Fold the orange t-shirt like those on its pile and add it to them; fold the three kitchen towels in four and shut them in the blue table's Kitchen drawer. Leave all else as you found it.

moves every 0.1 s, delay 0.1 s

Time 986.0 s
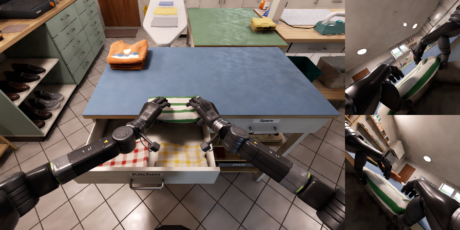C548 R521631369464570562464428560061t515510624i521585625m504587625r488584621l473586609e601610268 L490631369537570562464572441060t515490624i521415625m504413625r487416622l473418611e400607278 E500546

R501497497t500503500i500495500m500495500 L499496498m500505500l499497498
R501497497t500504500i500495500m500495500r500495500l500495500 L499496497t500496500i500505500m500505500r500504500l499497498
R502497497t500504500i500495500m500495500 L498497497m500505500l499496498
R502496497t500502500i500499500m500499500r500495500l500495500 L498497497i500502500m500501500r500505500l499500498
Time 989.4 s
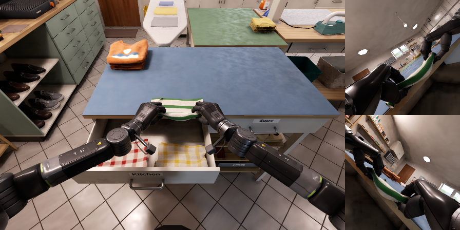C548 R524628365463570562464428560003t517542622i521560625m504560624r487557622l473558609e606608266 L487628365537569562464572441006t515462623i521440625m504442625r487446621l472445609e396604277 E500546

R501489501 L500490500
R501488501 L500488501
R500486501498500499500 L500486502498500501500
R500485502496500498500e511475517 L499485502496500502500
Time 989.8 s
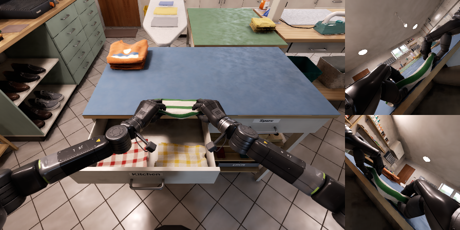C548 R524624365463570561464429560003t517542622i521560625m504559624r487556622l473558609e608604268 L488624365537570561464572441005t515461623i521440625m504442625r487446621l472445609e395601279 E500546

R500483503495500497500e511469520 L499483503495500503500
R501482504495500497500 L499483503494500504500
R501481504494500496500 L499481504494500504500
R502481503494500496500 L498481504494500503500
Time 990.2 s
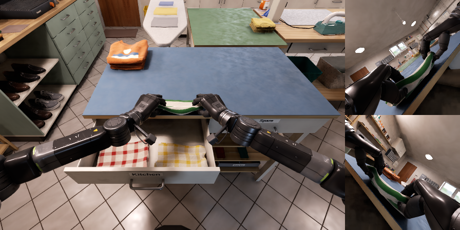C548 R524619367466575557462434564003t517542622i521560625m504559624r488556622l473558609e611593276 L488619367534575556461566436005t516461623i521440625m504442625r487446621l472445609e393591285 E500546

R501480502494500496500 L498480503494499503500
R501480501495500497500 L498480502494499504500
R501479501495500497500 L499479501495500504500e498470513
R501479500496500497500 L499479500496500503500e497472510
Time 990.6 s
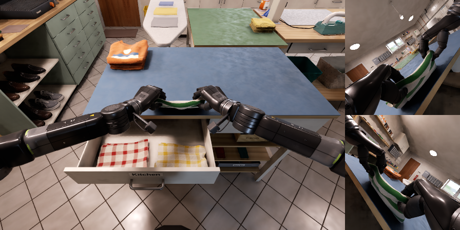C548 R524612367469580551459441569003t517542622i521560625m504559624r488556622l473558609e613583281 L487612368530581550458559431005t516461623i521440625m504442625r487446621l472445609e392580291 E500546

R501478499496500497500 L499478498496500502500
R501478498496500497500 L498478498496500502500
R502477497496500497500 L498478498496500503500
R501479497496500497500 L498479497496500503500
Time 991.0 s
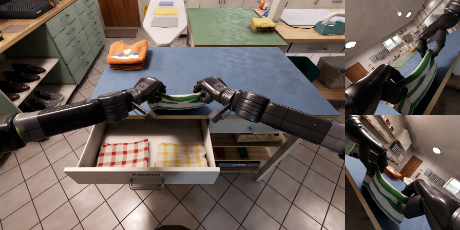C548 R524604367472584546457446572003t518542622i521560625m504559624r488556622l473558609e614574284 L487604367528584546457554428005t516461623i521440625m504442625r487446621l472445609e392571293 E500546

R501482497496500498500 L498481497496500503500
R501485497496500498500 L498485497497500502500
R502488495 L498489496498499502500
R502491494 L498491494
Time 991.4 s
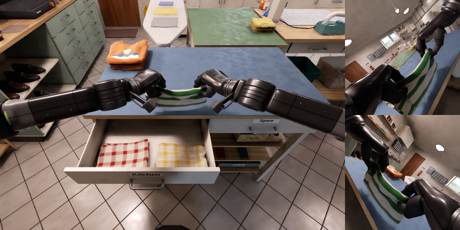C548 R524598366475587542455451575003t518542622i521560625m504559624r488556622l473558609e614569285 L487598366526587542455549426005t516461623i521440625m504442625r487446621l472445609e391565295 E500546

R502493492 L498493492
R501494491e503494498 L498494491
R501495490 L498495490
R501497490 L498496490
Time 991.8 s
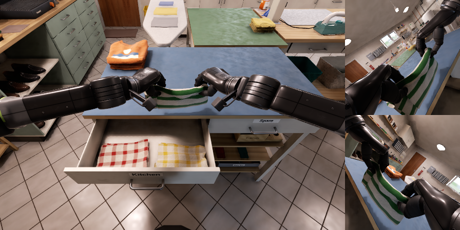C548 R524595363475587541455452575003t518542622i521560625m504559624r488556622l473558609e616567284 L487596363525588541455548425005t516461623i521440625m504442625r487446621l472445609e390564294 E500546

R502497493
L498499497500500500500
hold
R501499500
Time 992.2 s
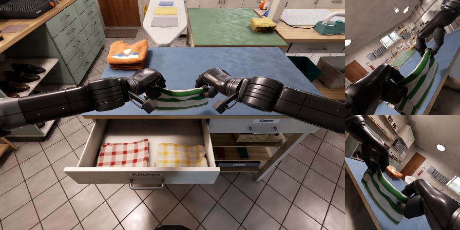C548 R524595361475587541455452575003t518542622i521560625m504559624r488556622l473558609e616567284 L487595361525588541455548425005t516461623i521440625m504442625r487446621l472445609e390564294 E500546

hold
hold
hold
hold
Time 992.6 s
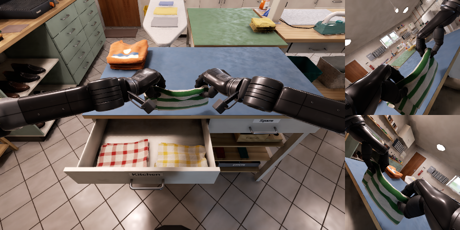C548 R524595361475587541455452575003t518542622i521560625m504559624r488556622l473558609e616567284 L487595361525588541455548425005t516461623i521440625m504442625r487446621l472445609e390564293 E500546

hold
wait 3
B500501500
B500507500
B500519500
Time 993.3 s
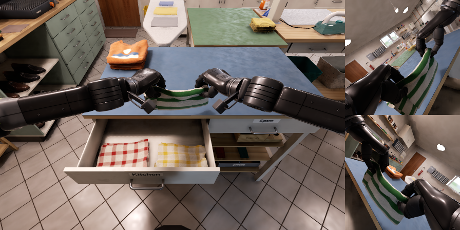C548 R524595361475587541455452575003t518542622i521560625m504559624r488556622l473558609e615567284 L487595361525588541455548425005t516461623i521440625m504442625r487446621l472445609e389564293 E500546

B500533500
B500545500
B500554500
B500561500
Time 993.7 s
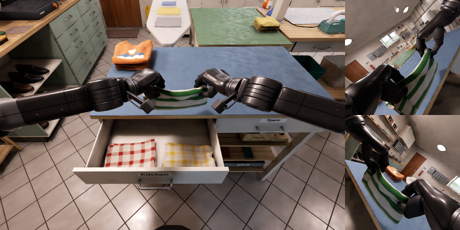C548 R523595361475587541455452575003t518542622i521560625m504559624r488556622l473558609e612567284 L486595361525588541455548425005t516461623i521440625m504442625r487446621l472445609e385564293 E500546

B500563500
B500561500
B500557500
B500549500
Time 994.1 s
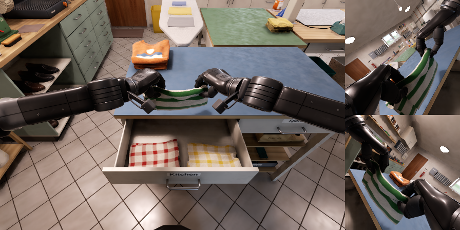C548 R524595361475588541455452575003t518542622i521560625m504559624r488556622l473558609e614567284 L487595361525588541455548425005t516461623i521440625m504442625r487446621l472445609e388564293 E500546

B500540500
B500526500
B500512500
hold
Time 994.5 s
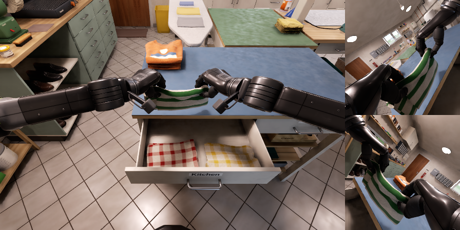C548 R525595361475588541455452575003t518542622i521560625m504559624r488556622l473558609e619567283 L488595361526587541455548425005t516461623i521440625m504442625r487446621l472445609e392564294 E500546

hold
hold
hold
hold
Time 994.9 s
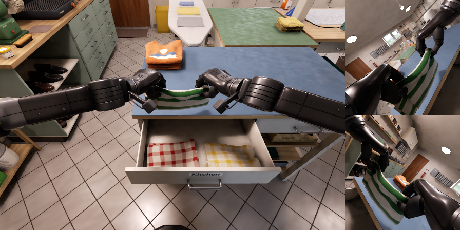C548 R524595361474587541455452575003t518542622i521560625m504559624r488556622l473558609e615567284 L487595361525588541455548425005t516461623i521440625m504442625r487446621l472445609e389564293 E500546

hold
hold
hold
R500504492 L500504491
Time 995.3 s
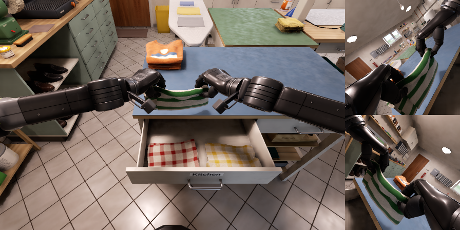C548 R524595361475588541455452575003t518542622i521560625m504559624r488556622l473558609e616567284 L487595361525588541455548425005t516461623i521440625m504442625r487446621l472445609e390564294 E500546

R500509484501500500500 L499509484501500500500
R500513480 L498513481
R500513483 L498513483501500499500
R500515487501500501500 L498515487
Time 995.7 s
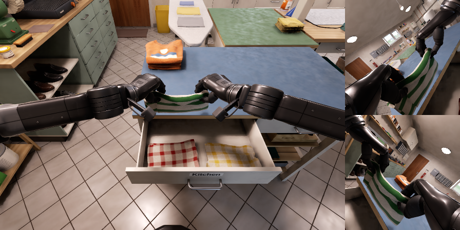C548 R524599356475587542455451575003t518542622i521560625m504559624r488556622l473558609e618570281 L487599356525587542455549426005t516461623i521440625m504442625r487446621l472445609e388568291 E500546

R501516491 L498516491501500499500
R501517494501500501500 L498516495
R501517496502500500500 L499517496502500500500
R501518497 L499518498502500500500
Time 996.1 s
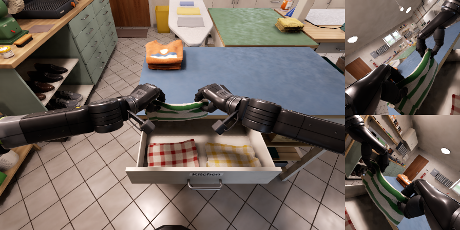C548 R524605353474586543456450574003t518542622i521560625m504559624r488556622l473558609e618575278 L487605353526587543455550426005t516461623i521440625m504442625r487446621l472445609e388573289 E500546

R501518498502501501500 L499519498502500499500e500513495
R501519499 L498519499502499499500
R501520499502500501500 L498520498502499499500
R501521500502500501500 L499522499502500499500
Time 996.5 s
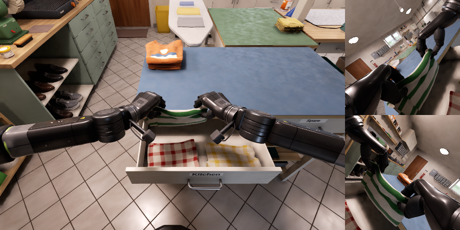C548 R524613352473585545457448573003t518542622i521560625m504559624r488556622l473558609e618581276 L487612353527585545456552427005t516461623i521440625m504442625r487446621l472445609e388579287 E500546

R501523501503500501500e498515494 L499523501502500499500
R501524503503500501500 L498524503502500499500
R501525504503500501500 L498524504503500498500
R501523504502500502500 L498524505503500498500
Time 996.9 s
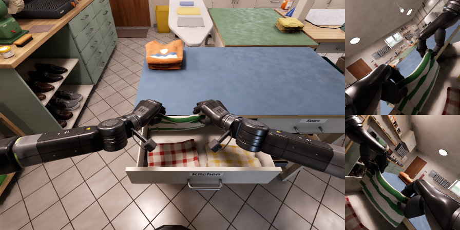C548 R524621353472583547457445571003t518542622i521560625m504559624r488556622l473558609e616587274 L487621353528584547456554428005t516461623i521440625m504442625r487446621l472445609e389586285 E500546

R501522504502500501500 L499523504e505516494
R501519503 L499519503502499499500e504512496
R501518502 L499517502e504510496
R501516501 L499516501e503511495
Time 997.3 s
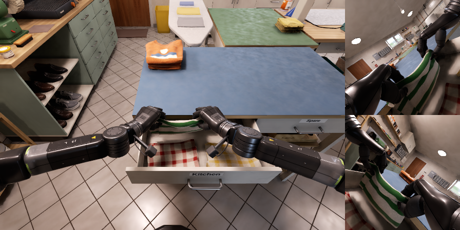C548 R524630355471582549458443570003t518542622i521560625m504559624r488556622l473558609e614592272 L487630355530582549458557430005t516461623i521440625m504442625r487446621l472445609e391591283 E500546

R501514501 L498514502500500500500
R501513501 L498513501
R501511501 L499511501
R501507500 L499507500
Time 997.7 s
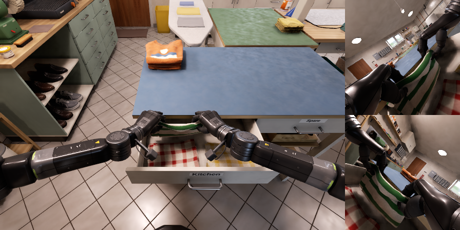C548 R524636356471582549458443570003t518542622i521560625m504559624r488556622l473558609e612596271 L487635356530582549458557430005t516461623i521440625m504442625r487446621l472445609e392595282 E500546

hold
hold
hold
hold
hold
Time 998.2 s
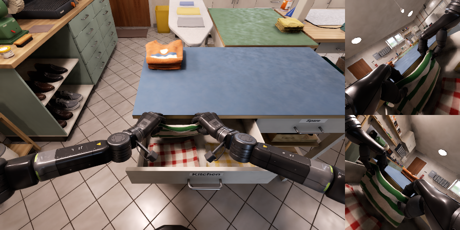C548 R524637356471582549458443570003t518542622i521560625m504559624r488556622l473558609e612597271 L487637356530582549458557430005t516461623i521440625m504442625r487446621l472445609e392595282 E500546

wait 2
L498500499
R501503500 L498504499
R501507500 L499507499
R501509499 L499509499
R501509498 L499509499
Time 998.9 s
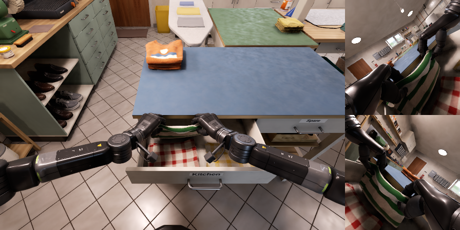C548 R524639356471582549458443570003t518542622i521560625m504559624r488556622l473558609e611598270 L487639356530582549458557430005t516461623i521440625m504442625r487446621l472445609e393597281 E500546

R501509497499500500500 L498509497499500501500
R501509496498499499500 L498509496498501502500
R501508494497499498500 L498509494497501502500
R501508493497499497500 L499508493497501502500
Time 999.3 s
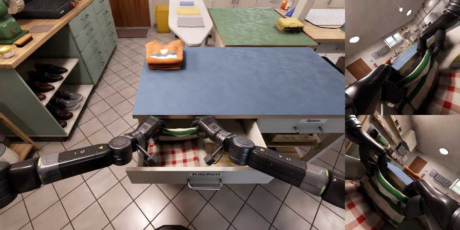C548 R524643354471584547456445571003t518542622i521560625m504559624r488556622l473558609e611599270 L487643354529584547456555429005t516461623i521440625m504442625r487446621l472445609e393597281 E500546

R501507492496499497500 L499507492496501503500
R500506491495499497500 L499506492496501503500
R500506490495499497500 L499506491495501503500
R501506490495499497500 L499506489495501504500
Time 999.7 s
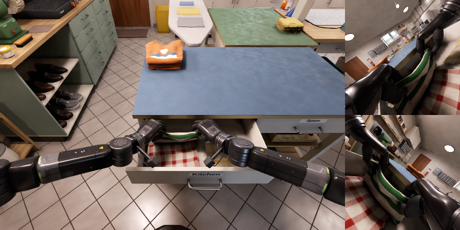C548 R524646351474587541454451574003t518542622i521560625m504559624r488556622l473558609e612596272 L487646351527587541453549427005t516461623i521440625m504442625r487446621l472445609e393596282 E500546

R501505489495499496500 L499505490495501504500
R500504490495499496500 L499505490495501504500
R500504490495499496500 L498505490494501503500
R500504490494499496500e502488508 L499504490494501504500
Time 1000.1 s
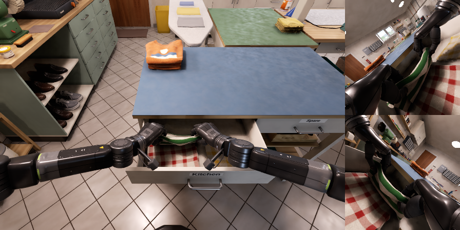C548 R524648347477591535451458576003t518542622i521560625m504559624r488556622l473558609e613594274 L487648347523591535450542424005t517461623i521440625m504442625r487446621l472445609e393593284 E500546

R500504490494498496500e502487509 L499504490494501504500
R501504490494498496500e502488508 L499503490495502504500
R501504490494498496500e501490507 L499504489494502504500e500488509
R501503490495498496500e501490507 L499503490495502504500
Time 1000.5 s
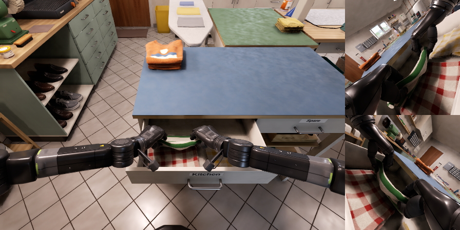C548 R524650343481594527447467578002t518542622i521560625m504559624r488556622l473558609e613589277 L487650343519594527446533422005t517461623i521440625m504443625r487446621l472445609e393590286 E500546

R501501493497499497500 L499502493496501503500
R501500496
hold
hold
